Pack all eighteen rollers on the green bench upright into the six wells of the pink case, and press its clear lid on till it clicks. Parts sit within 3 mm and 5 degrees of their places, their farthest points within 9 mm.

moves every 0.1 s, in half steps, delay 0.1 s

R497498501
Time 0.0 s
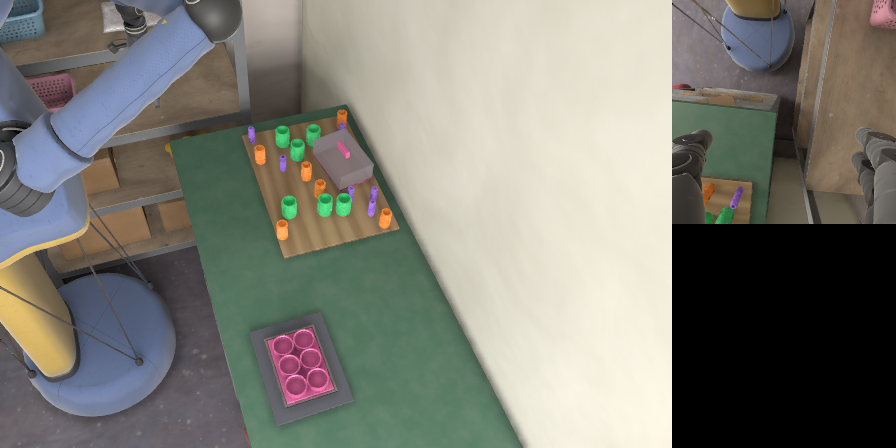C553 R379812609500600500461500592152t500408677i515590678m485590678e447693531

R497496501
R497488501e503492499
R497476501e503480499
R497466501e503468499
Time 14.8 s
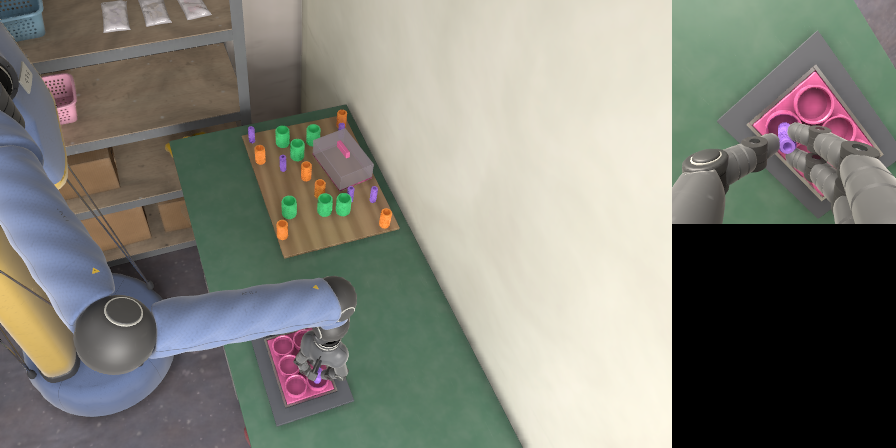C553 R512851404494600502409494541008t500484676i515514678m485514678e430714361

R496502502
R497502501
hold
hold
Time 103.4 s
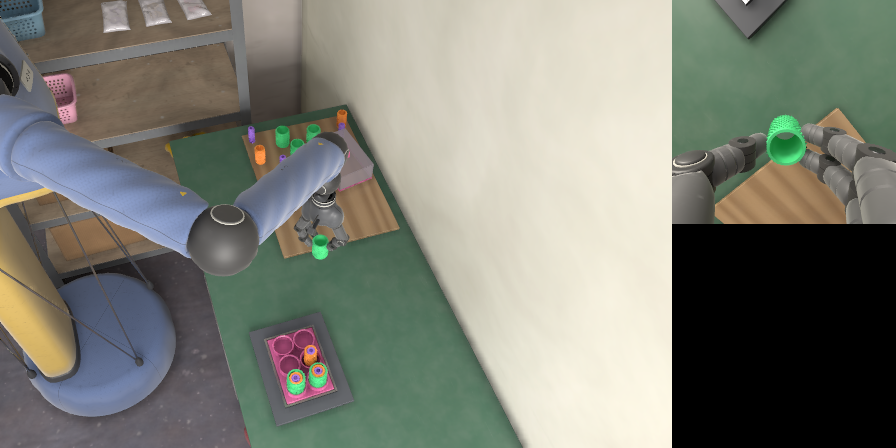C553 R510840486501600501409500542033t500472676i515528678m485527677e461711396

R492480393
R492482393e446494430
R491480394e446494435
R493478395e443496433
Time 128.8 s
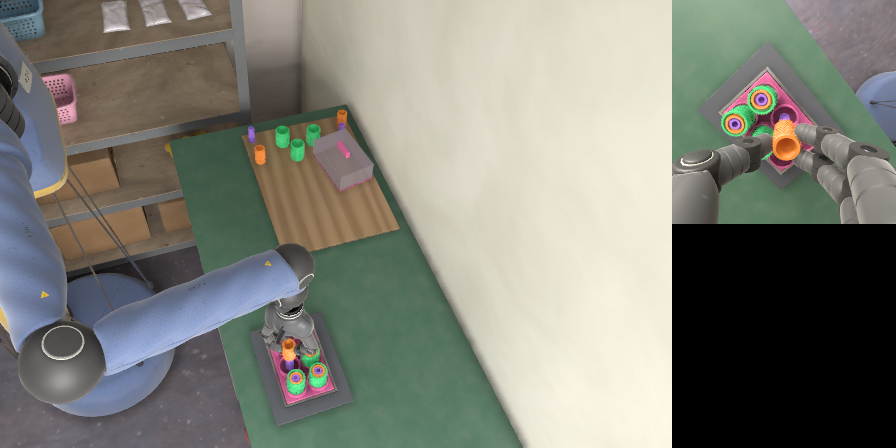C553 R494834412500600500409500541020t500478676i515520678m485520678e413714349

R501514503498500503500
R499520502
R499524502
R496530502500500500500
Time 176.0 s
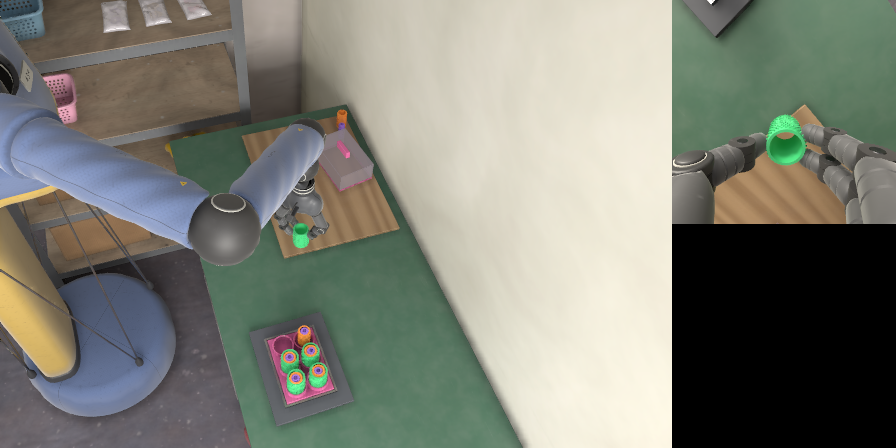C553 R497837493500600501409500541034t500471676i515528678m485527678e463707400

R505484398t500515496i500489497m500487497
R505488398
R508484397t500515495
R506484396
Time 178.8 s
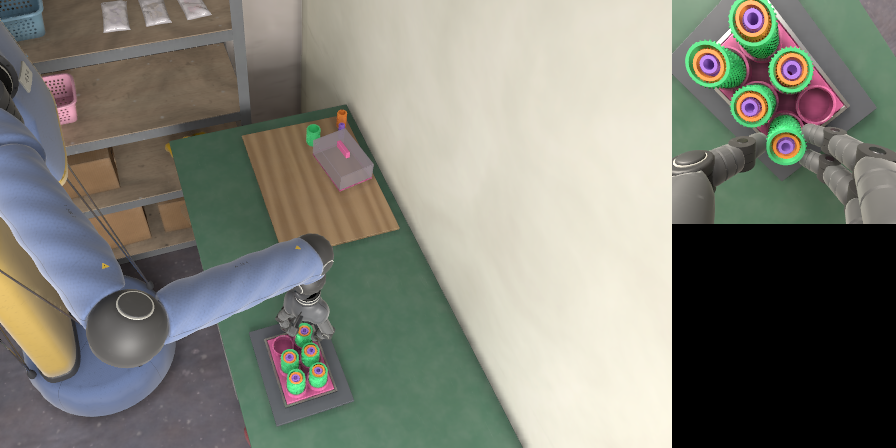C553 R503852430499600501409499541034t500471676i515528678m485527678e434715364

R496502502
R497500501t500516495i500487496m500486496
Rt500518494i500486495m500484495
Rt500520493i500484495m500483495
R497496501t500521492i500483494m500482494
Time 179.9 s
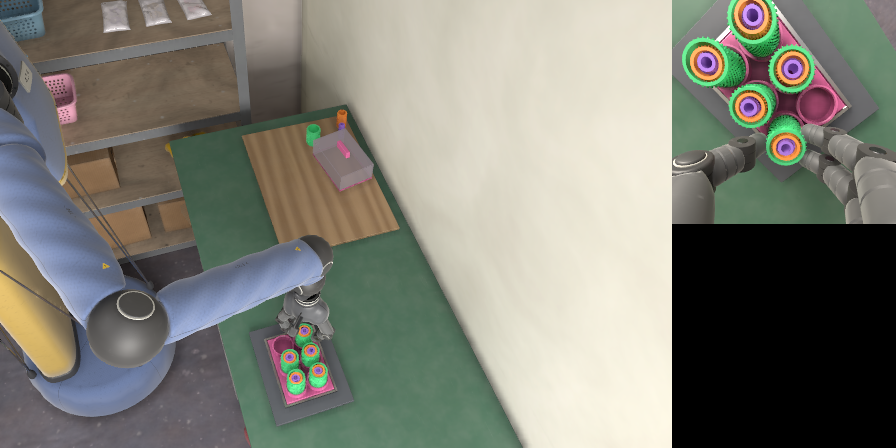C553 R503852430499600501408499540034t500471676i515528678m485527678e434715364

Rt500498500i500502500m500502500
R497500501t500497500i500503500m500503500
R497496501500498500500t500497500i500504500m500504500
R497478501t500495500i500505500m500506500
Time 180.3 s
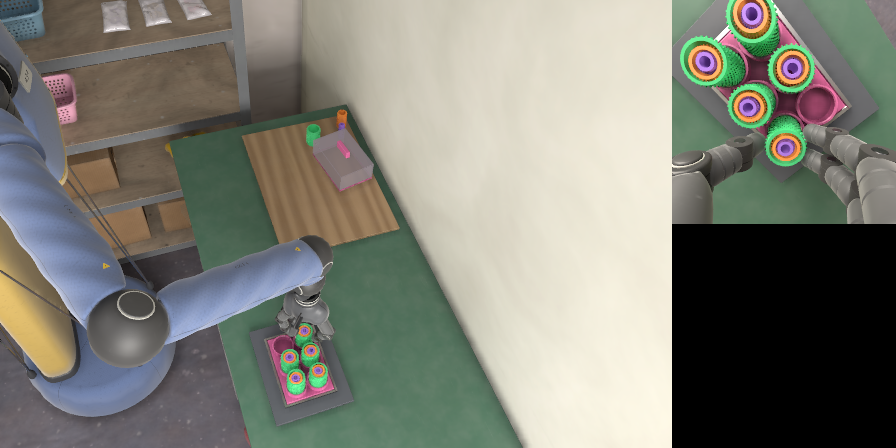C553 R503852430499600501408499540041t500468676i515531678m485531678e434715364

R497458505
R499446521498500499500t500497500
R501442540
R506456571498500499500
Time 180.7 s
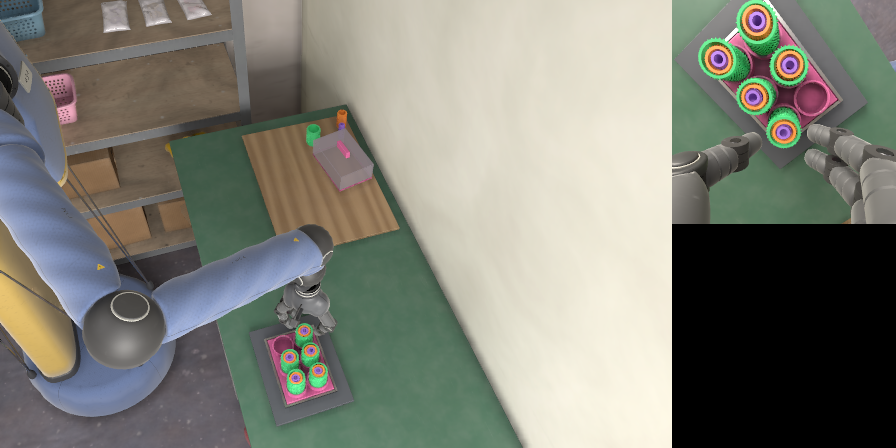C553 R503842435500600501408500540049t500464676i515535678m485535678e434713364

R509478597e557488553
R511490605
R512492608
R509494606
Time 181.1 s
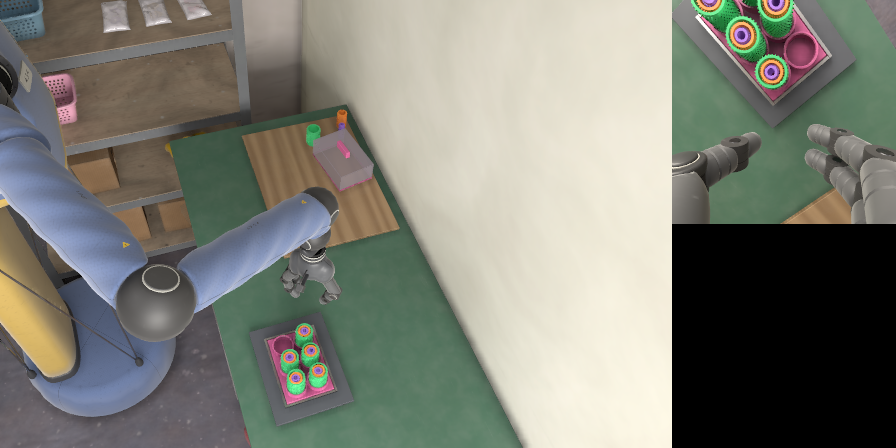C553 R506839457500600500408500540049t500463676i515535678m485535678e447711377

R509492606e558500570
R509492606e557498576
R509494606e554502581
R510494607e552500580
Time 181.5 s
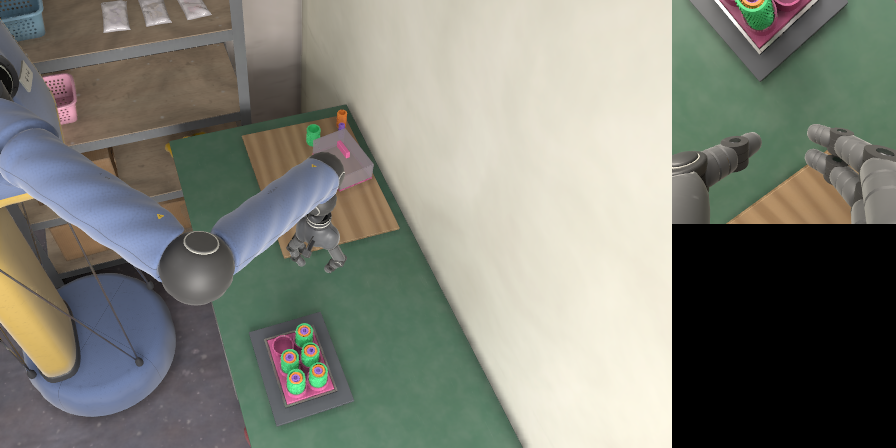C553 R509839480500600500408500540049t500463676i515535678m485535678e460711394

R510494607
R510494607
R509494606
R509492606
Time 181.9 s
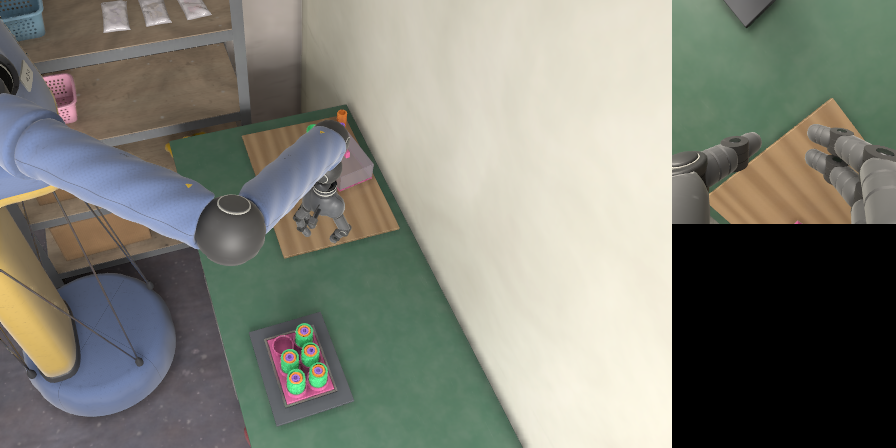C553 R512838503500600500408500540049t500463676i515535678m485535678e470711413

R509492606e537500590
R510494607501502498500
R510494607
R509494606
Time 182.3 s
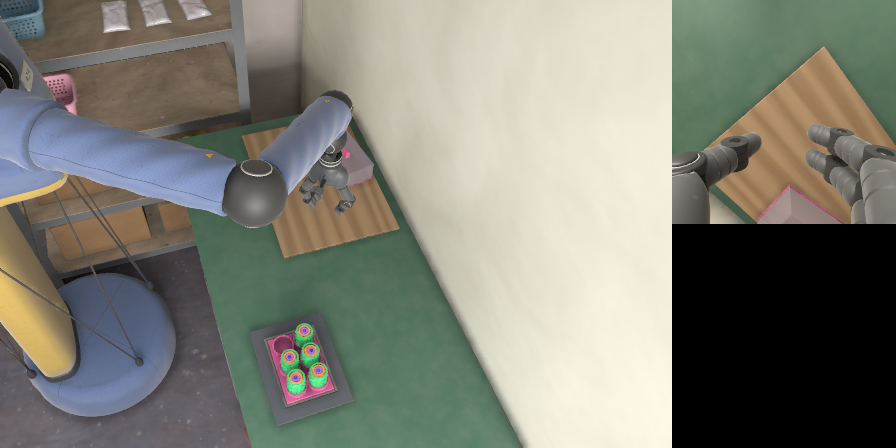C553 R514837527500600500409500541049t500463676i515535678m485535678e477712434

R509492606
R510494604e519502600
R511494605
R510492607
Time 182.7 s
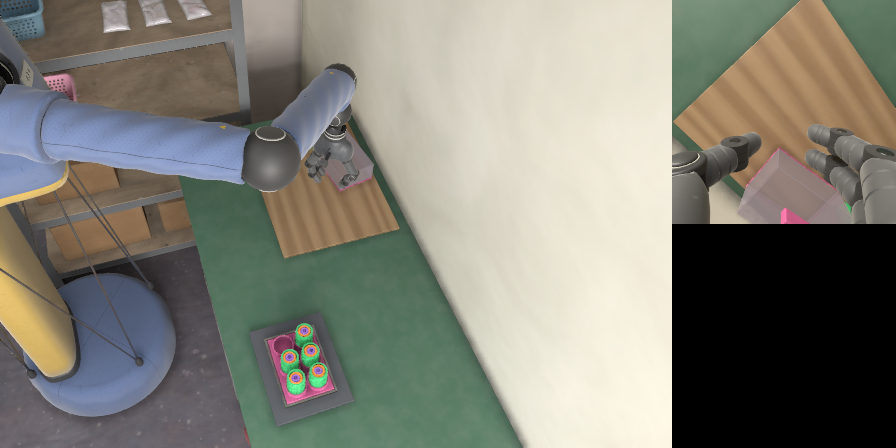C553 R517837550500600500409500541049t500463676i515535678m485535678e481712456

R509494606
R510492607
R509494606
R509494606
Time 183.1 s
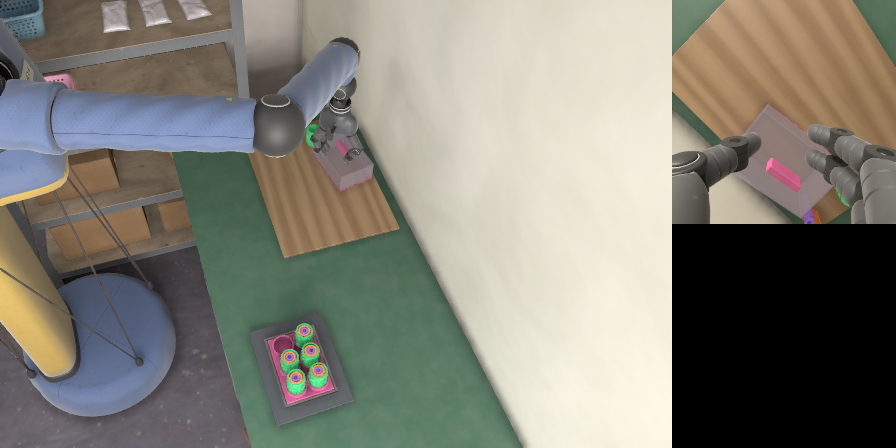C553 R520836574500600500409500541049t500463676i515535678m485535678e482714479

R509494606
R509494606e481480629
R510494604e474480629
R510494599501502498500
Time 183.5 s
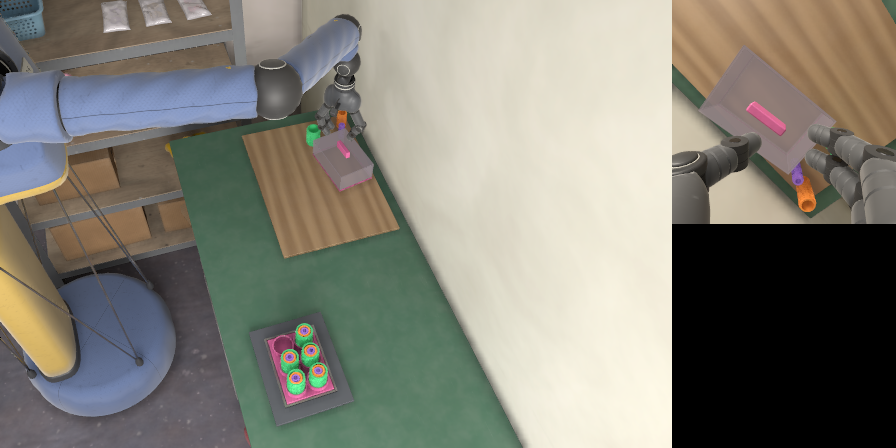C553 R523835597500600500409500541049t500463676i515535678m485536678e477712505

R506508587
R508514575
R504532559
R501538538
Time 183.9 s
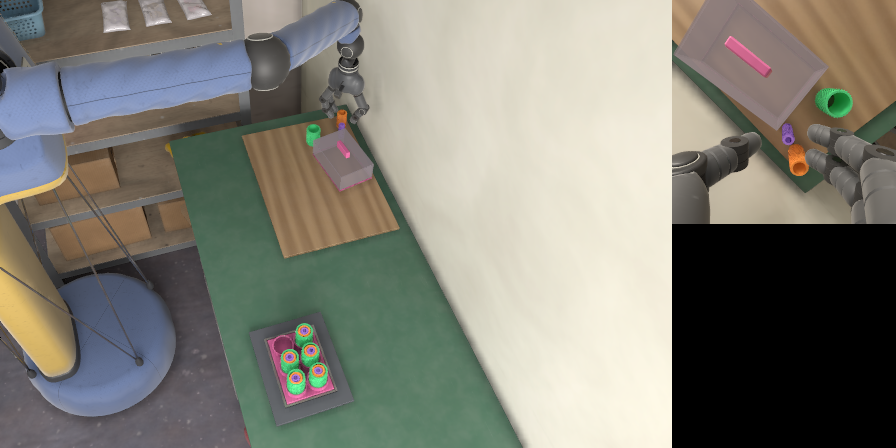C553 R525839614499600500409499542049t500463676i515535678m485536678e470718526

R499534518
R497520505
R497504501
hold
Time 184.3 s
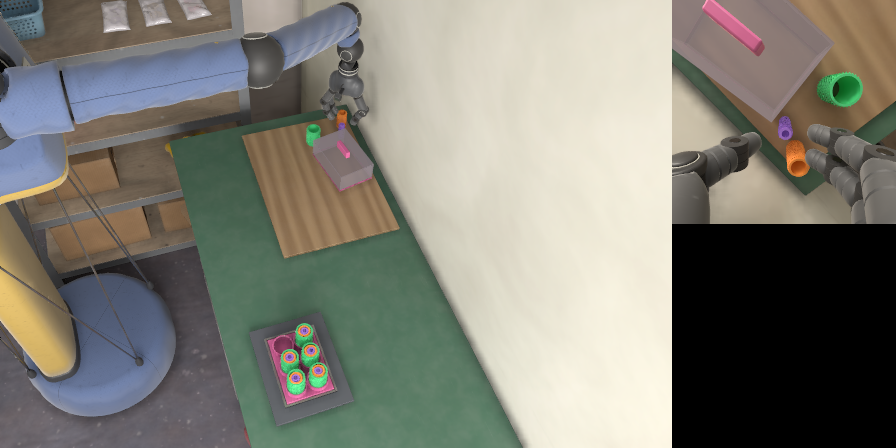C553 R525845617499600500409499542049t500463676i515535678m485536678e468722530

hold
hold
hold
R496498500
R495498497
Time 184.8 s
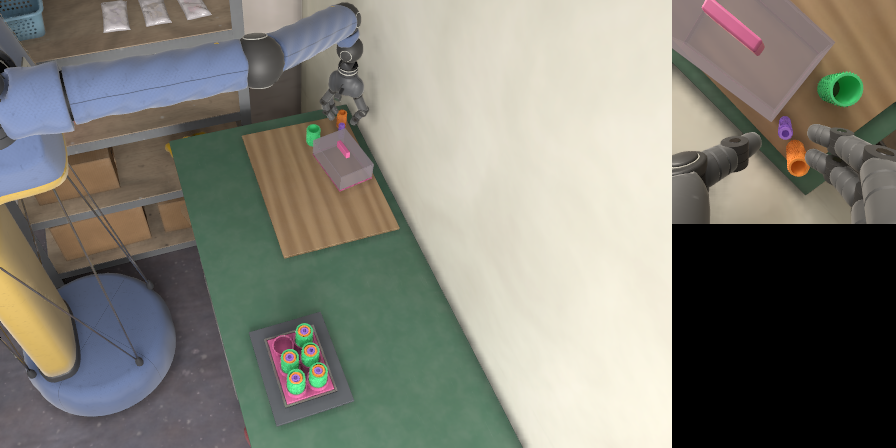C553 R525845617500600500409500541049t500463676i515535678m485536678e468722530

hold
hold
hold
R497512501t500508500i500492500m500491499
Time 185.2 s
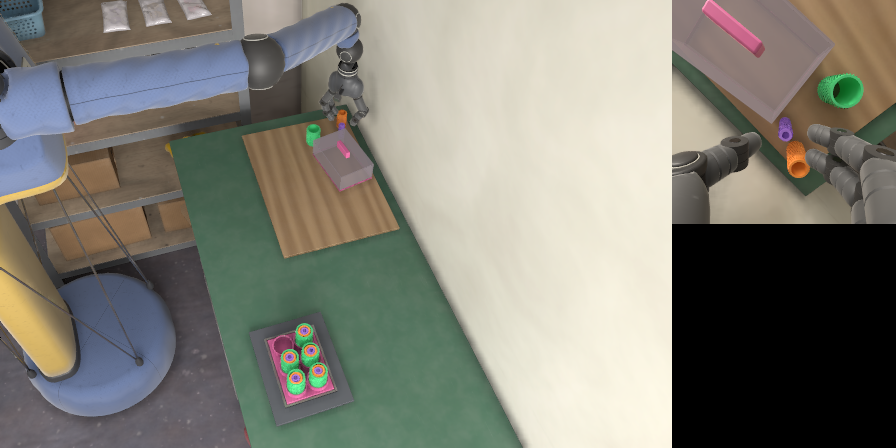C553 R525845616500600500409500542049t500463676i515535678m485536678e468722529

R497526501t500502500i500499500m500498499
R496534502t500509498i500493499m500492498
R497532501t500505500i500496500m500496500
R497522498
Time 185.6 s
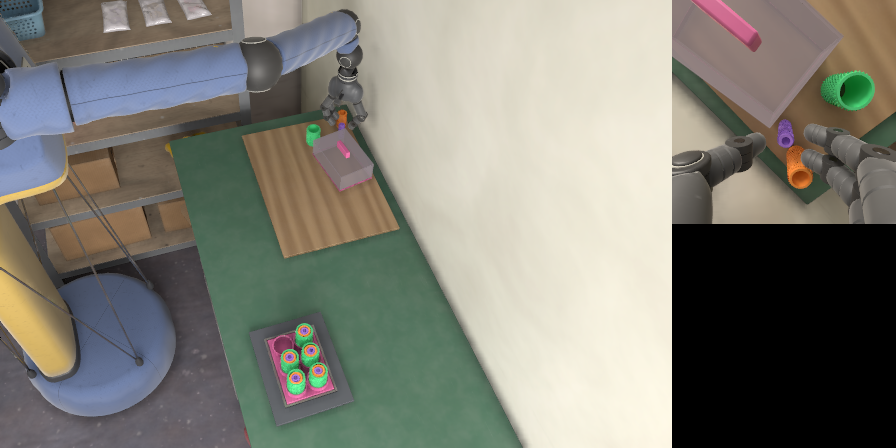C553 R525852616499600500409499542034t500472676i515529677m485528677e466727532

R496510500t500502501i500497501m500497501
R496502500t500503500i500498500m500498500
Rt500511497i500491498m500492498
Rt500502500i500498500m500499500
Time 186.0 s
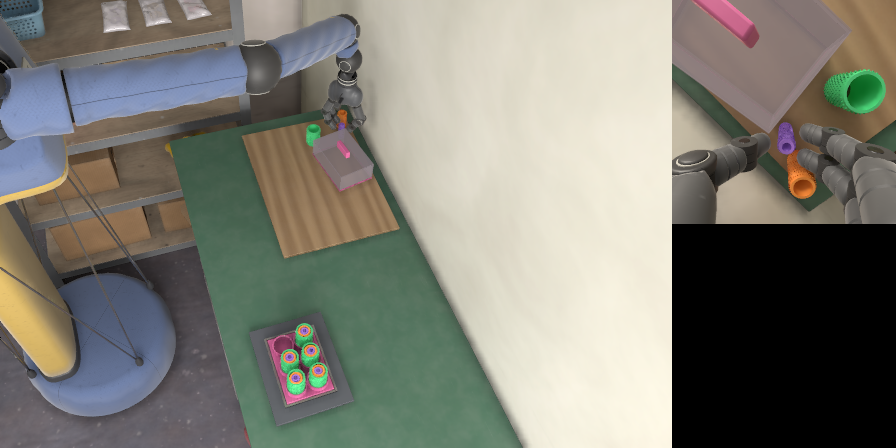C553 R525854616500600500409500542025t500477676i515525677m485524677e466729532

Rt500497501m500500501
Rt500500502i500498501m500499501
Rt500503501i500496501m500496501
Rt500505500i500495500m500495500
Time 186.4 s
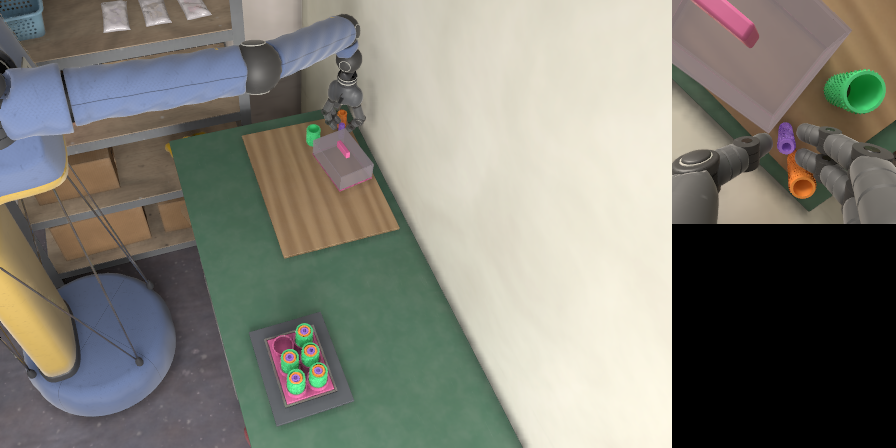C553 R525854616500600500409500541021t500478677i515521678m485522678e466729532

Rt500506500i500495500m500495500
Rt500505500i500494500m500494500
Rt500505500i500495500m500495500
Rt500505500i500494500m500495500
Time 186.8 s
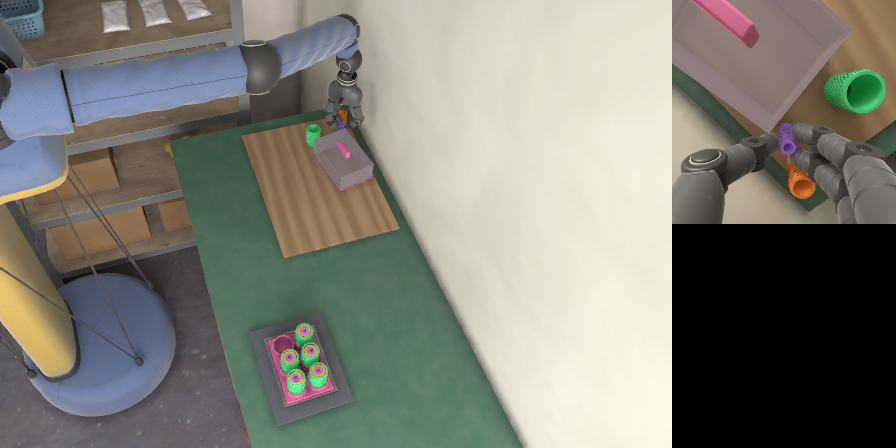C553 R525854616500600500409500542010t500484677i515516679m485516678e466729532

Rt500504499i500497499m500497499
Rt500510495i500492496m500492496
Rt500517491i500487494m500487494
R497494501t500519491i500486494m500486494
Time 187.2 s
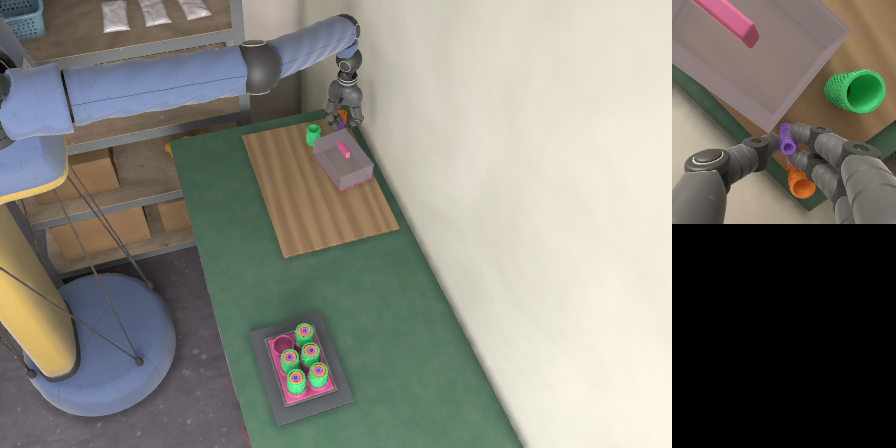C553 R525854616500600500409500542005t500486676i515514678m485514677e466729532

R497478501i500485494
R496458500t500517492m500486495
R496440500
R497426498498500499500
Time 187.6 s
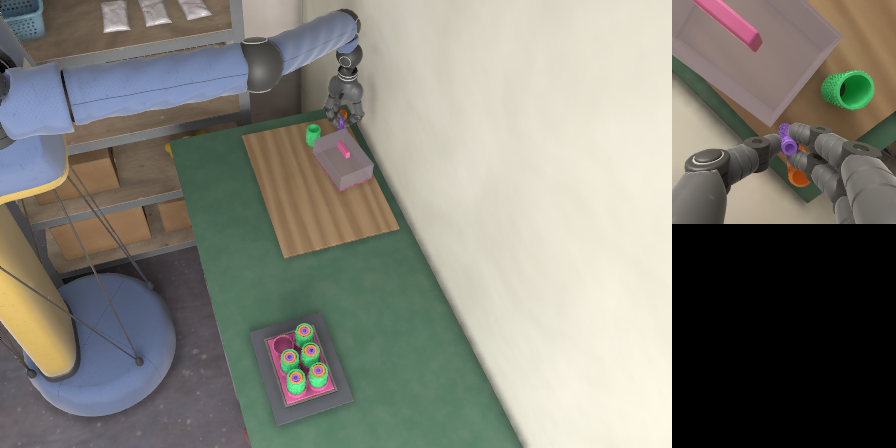C553 R525846617500600501409500541004t500487676i515514678m485514678e468723530

R496420495
R493422489
R488432458
R485444423e535444414
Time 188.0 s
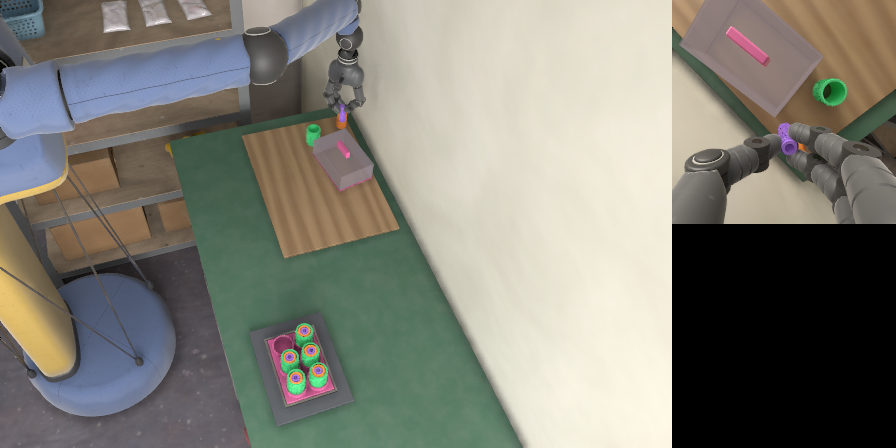C553 R524830612501600500409501541004t500487676i515514678m485514678e472712521

R481468400e533446399
R476488392e528466395
R474500391
R477502395
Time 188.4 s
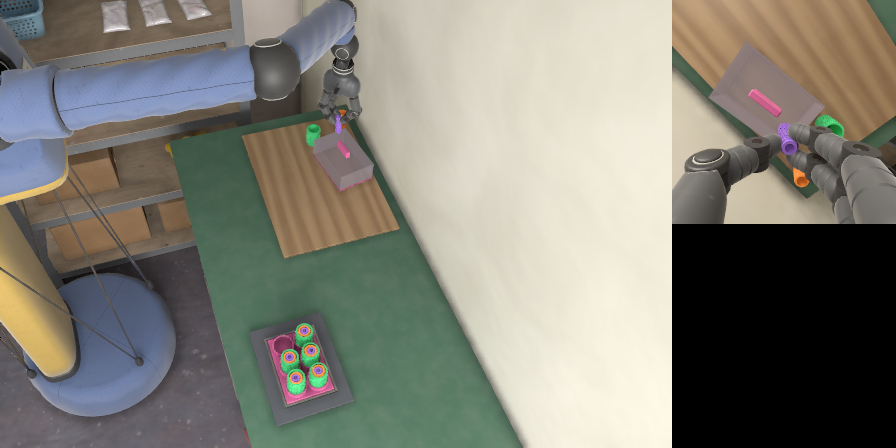C553 R520826589501600500409501541004t500487676i515514678m485514678e479702495

R477502395
R476502392
R476502392
R476502392e500496400
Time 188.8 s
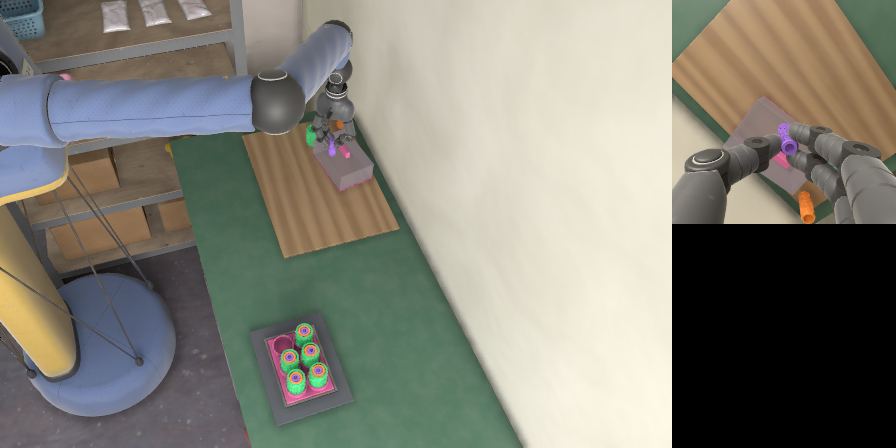C553 R516827566501600500409501541004t500487676i515514678m485514678e482702470

R478500393e495494399
R478498393e492498402
R477500395e488500404
R479500396e484500406
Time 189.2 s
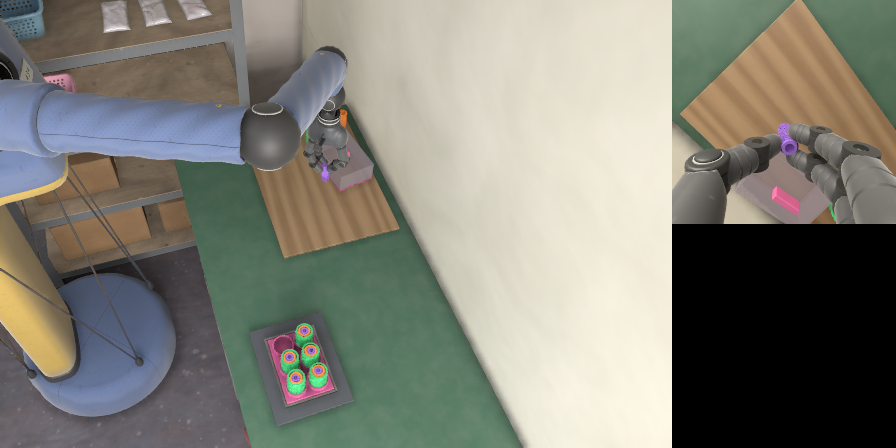C553 R511827542501600500409501541004t500487676i515514678m485514678e480700447

R477502395e480502402
R477500395e475502401
R477500395e472504404
R477500395e468506406
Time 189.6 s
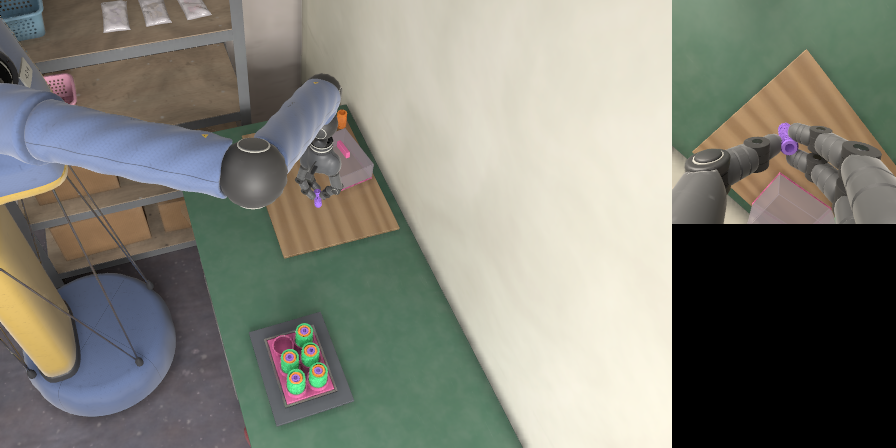C553 R507828518501600500409501541004t500487676i515514678m485514678e474699424

R479498396e464502408
R477500395e457508404
R477500395e452520401
R477500395
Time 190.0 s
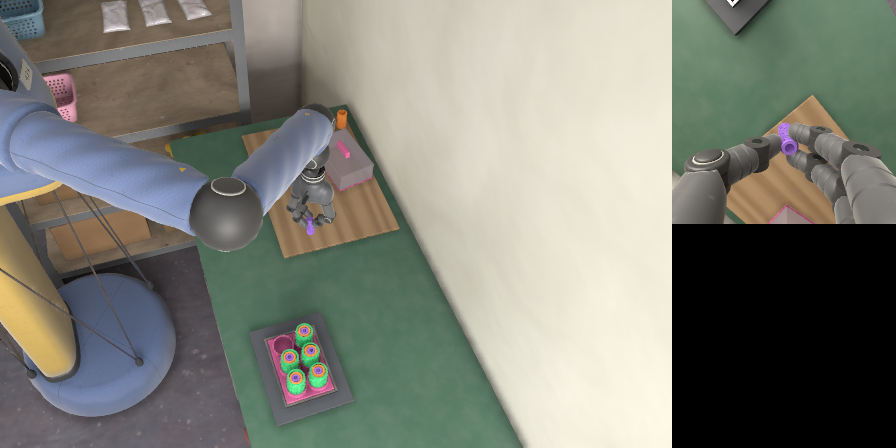C553 R502829494501600500409500541004t500487676i515514678m485514678e464701402

R479498396
R477502395
R479500396e440506417
R477500395
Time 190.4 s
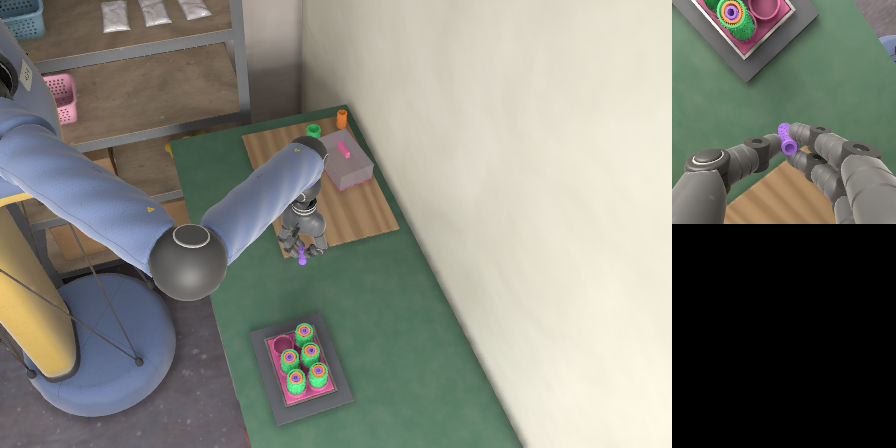C553 R498829471500600500409500541004t500487676i515514678m485514678e451703382

R477500395
R477500395
R477500395
R477502395
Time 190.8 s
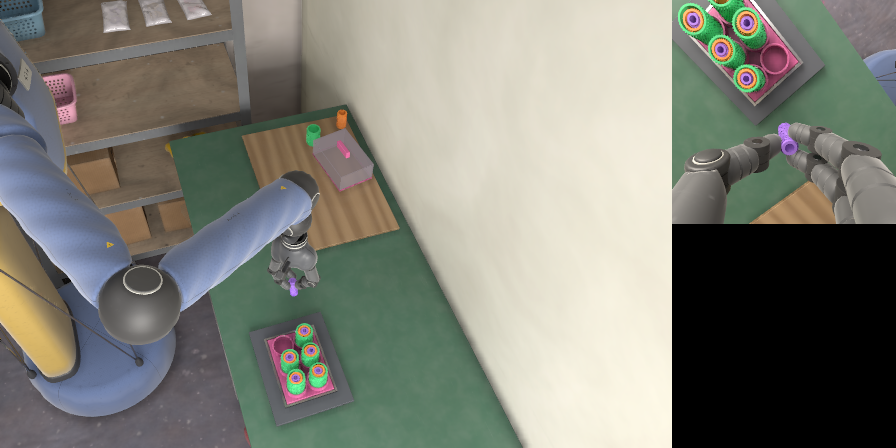C553 R494830447500600500409500541004t500487676i515514678m485514678e435707365

R479506396
R479516403
R485538432
R492556467
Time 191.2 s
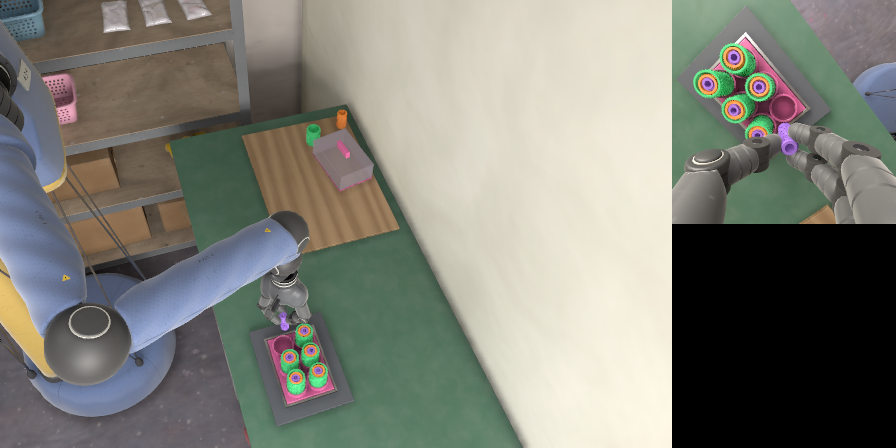C553 R490835427500600500409500541004t500487676i515514678m485514678e421711354

R497556489e510504506
R497544501t500516493m500486494
R497520501
R494504499
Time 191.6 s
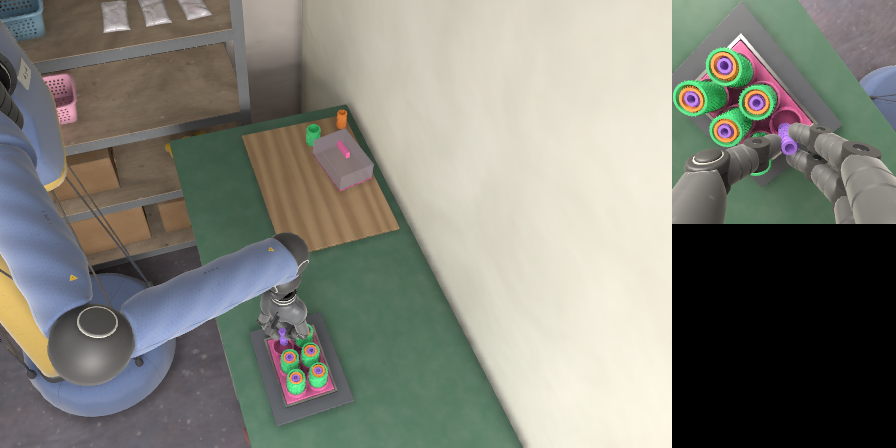C553 R490845425500600500409500541004t500487676i515514678m485513678e423712355

hold
hold
R498496503
hold
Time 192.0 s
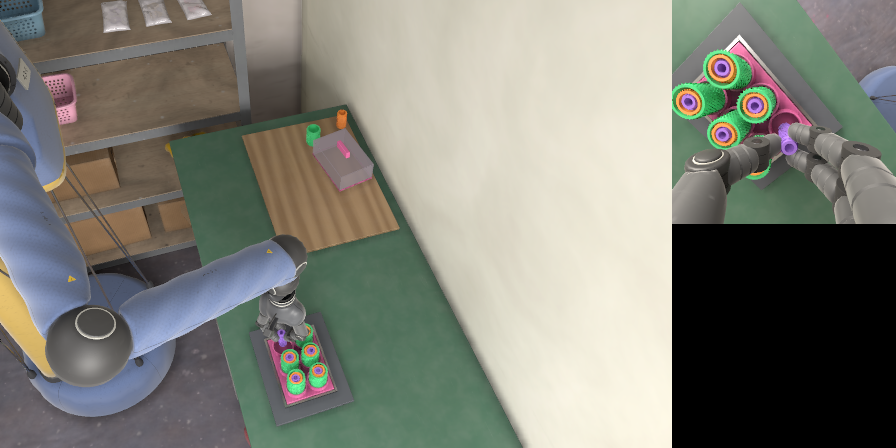C553 R489845425500600500409500541004t500487676i515514678m485513678e423712355

R500496504
R500496504
R498496503
hold
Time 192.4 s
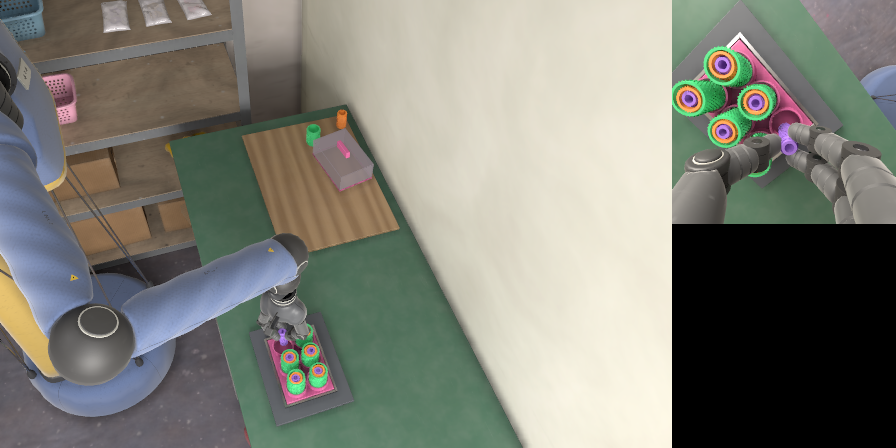C553 R490845426500600500409500541004t500487676i515514678m485513678e423712355

hold
R500508500503500507500e509514505
R503518499505500510500
R501524498504500509500
R497520501
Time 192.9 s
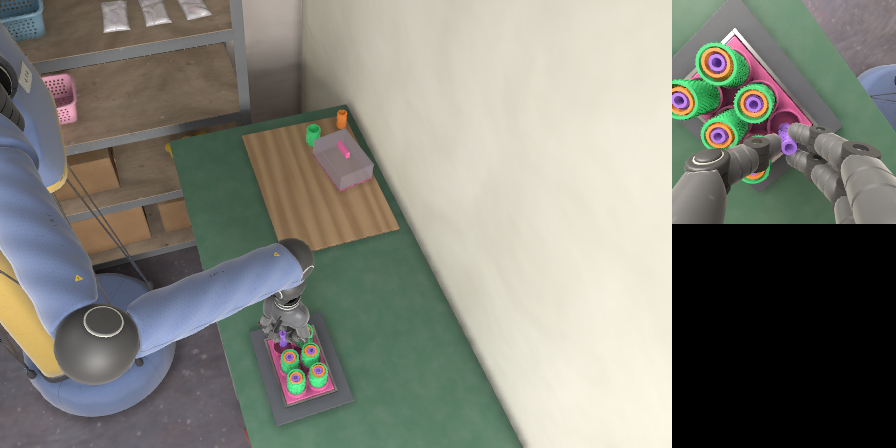C553 R490849425494600502409494541004t500487676i515514678m485513678e425714357

R497516501
R496508502
hold
hold
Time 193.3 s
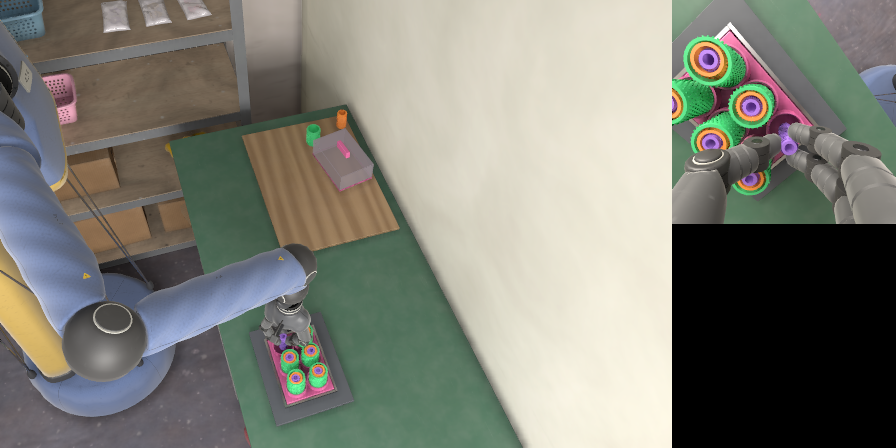C553 R490852425494600502409494541004t500487676i515514678m485513677e427714358

hold
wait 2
R497496498
hold
hold
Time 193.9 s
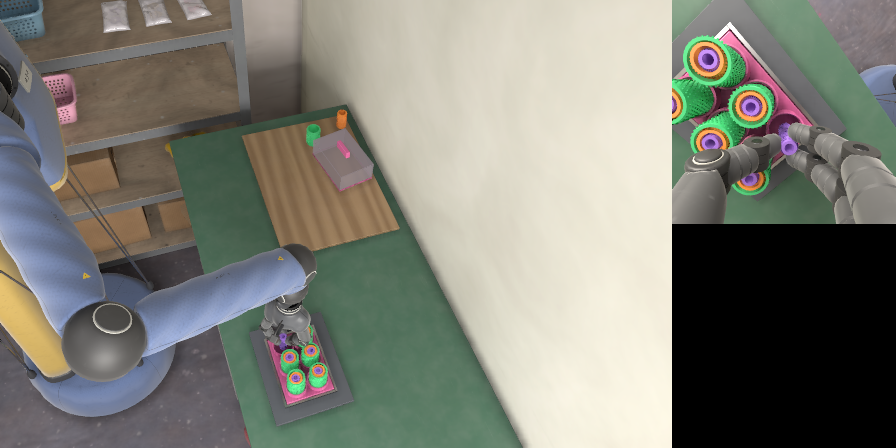C553 R490852425494600502409494541004t500487676i515514678m485513677e426714357

hold
R497498501500498500500t500508497i500492497m500493497
R497498501500496500500t500501500i500499500m500499500
R497496501501500498500t500499500i500501500m500501500
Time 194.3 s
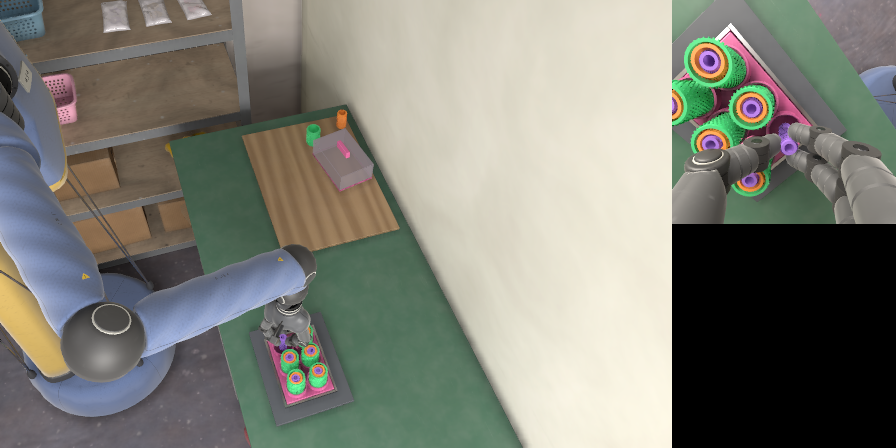C553 R490852425494600502409494540006t500486676i515514678m485514678e426714357

Rt500498500i500503500m500503500
R497500501500502500500t500498499
R497504501
hold
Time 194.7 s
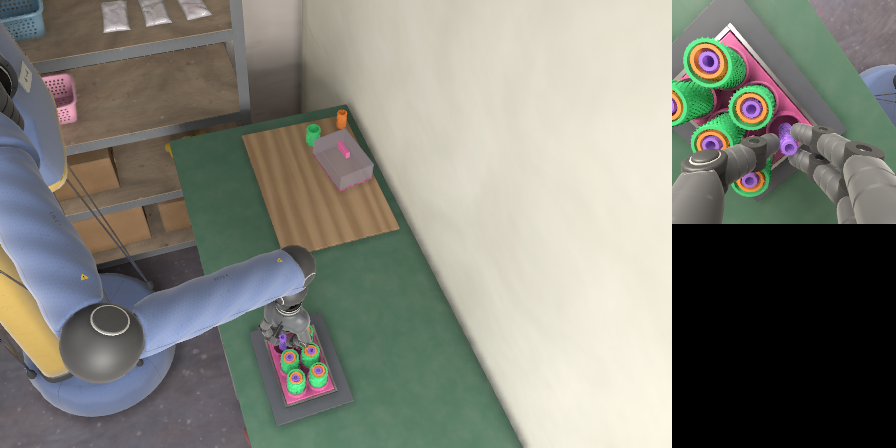C553 R490853425494600503409494541011t500483676i515517678m485517678e426715357

hold
hold
R496496502498498499500t500495500i500504500m500504500
R496492502498496499500t500486501i500513500m500513500
R499476502499498497500
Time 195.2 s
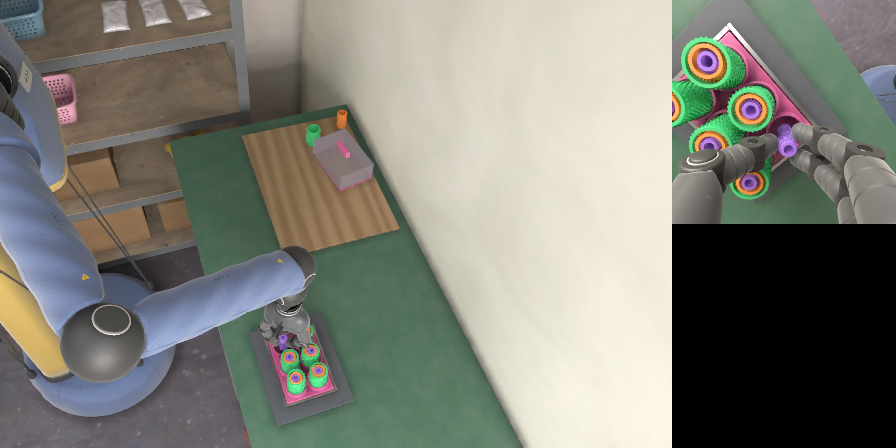C553 R490853425495600502409494540017t500480676i515519678m485519678e426715357

R498456503499500495500t500491500i500509500
R498440515497500493500t500496500m500504500
R500434535497500493500
R510448569498502496500
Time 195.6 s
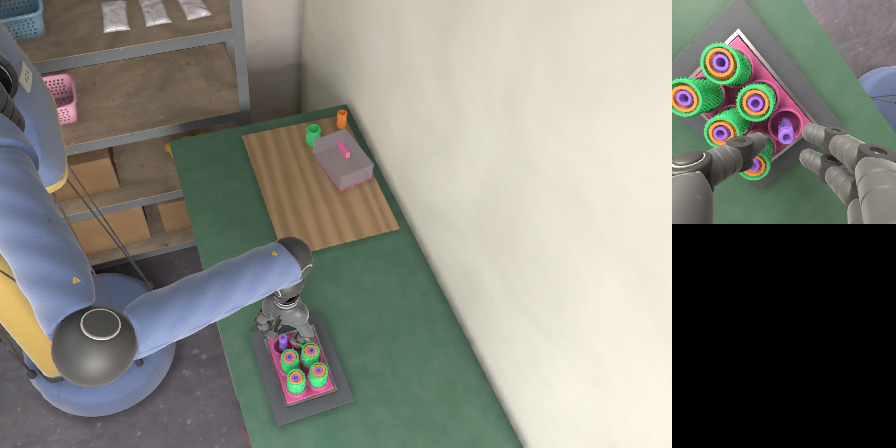C553 R490843427499600501408499540039t500468676i515530678m485530678e423713355

R514472597498506499500
R516488613498508499500
R516494613500508500500
R516494610500506500500e576484576
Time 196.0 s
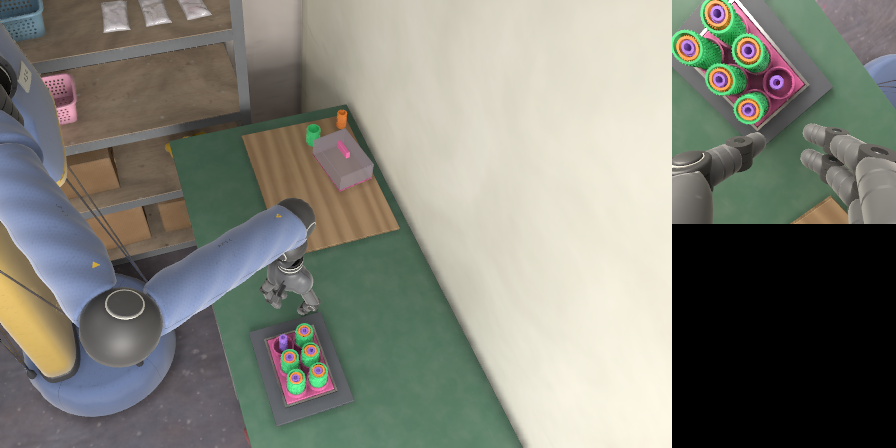C553 R494838448501600500410501544040t500468676i515530678m485530678e439711368

R512496608500506500500e575480580
R516494610502508501500
R516496610502508501500
R516496610500506500500
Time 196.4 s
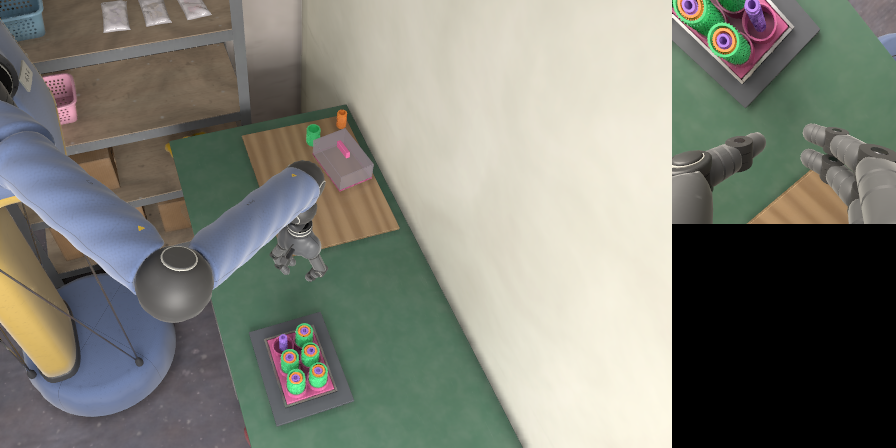C553 R498837472500600500413500549040t500468676i515530678m485530678e455709387

R516494610501506498500e557500588
R516494610501506498500e553500590
R516494610501506498500e549504593
R516496610500506500500e547506596
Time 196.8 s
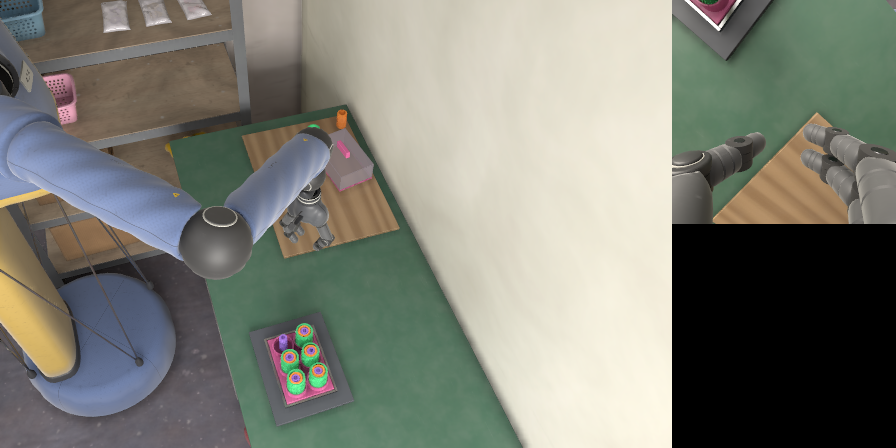C553 R502837497500600500415500553040t500468676i515530678m485530678e468708408

R516496610500506500500e543506596
R516494610501506498500e537510594
R516494610501508498500e533506592
R516496610501508498500
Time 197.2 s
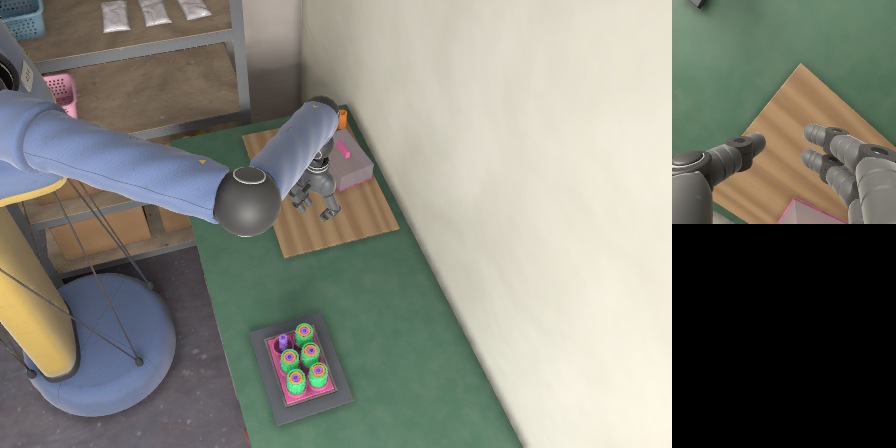C553 R506837521500600499418500557040t500468676i515530678m485531678e476709430

R516496610501506498500
R516494610501506498500
R516494610501506498500e518508602
R516494610500506500500e514508609
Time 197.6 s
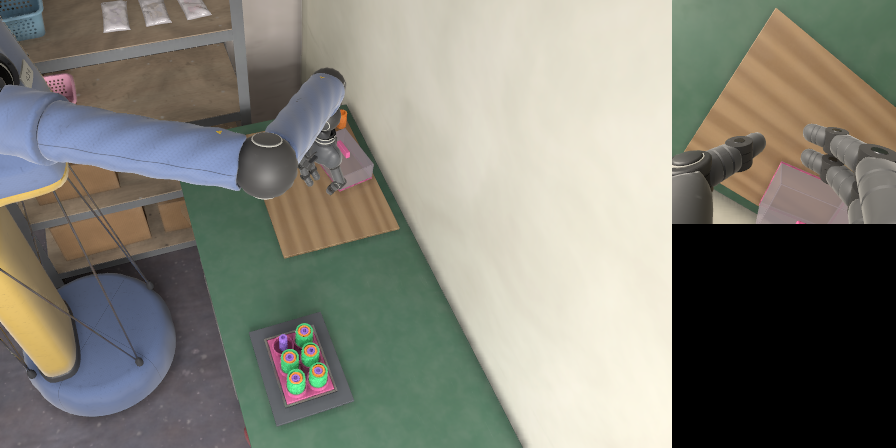C553 R511836545500600500421500562040t500468676i515530678m485531678e481711453

R515496612500506500500e508512607
R514496609501506498500e504514605
R515494607501508498500e500512608
R517492608501508498500
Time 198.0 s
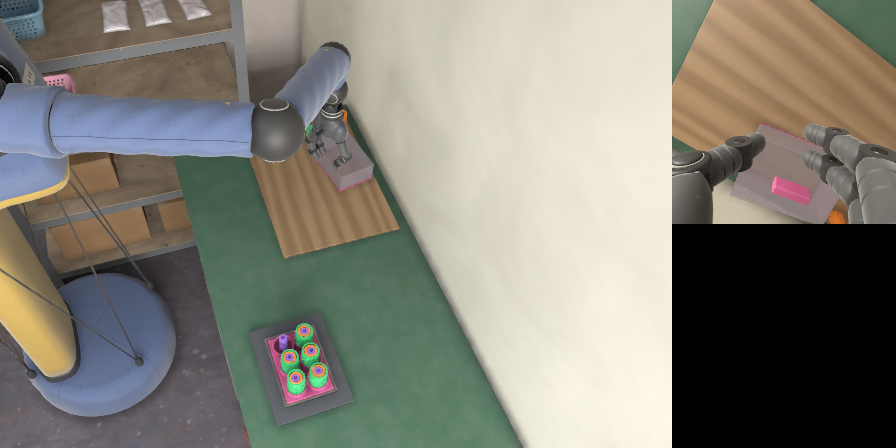C553 R515836569499600500424500566040t500468676i515530678m485531678e482712477

R514502609501506498500
R515496612501506498500e482506622
R516494610501506498500e475490630
R516494610500506496500e468502630
